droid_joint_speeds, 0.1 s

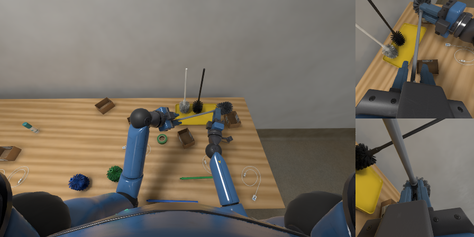R joints -10 -12 105 -91 -22 12, 576 -214 1026, 97 -21 7, -11 -19 98, 15. L joints -15 5 129 25 -93 -53, 493 3 1074, 46 -57 -68, -89 -30 -34, 30. Torso joints 726. Base. Head 0 55. Camera 102 0 1641, 57 0 -82, 0 -100 0

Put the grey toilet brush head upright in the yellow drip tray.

[0.00, 0.00, 0.00, 0.00, 0.00, 0.00, 1.00, 0.07, 0.07, -0.07, 0.16, -0.10, 0.24, 0.68, 0.000, 0.000, 0.000, 0.00, 0.00, 0.00]
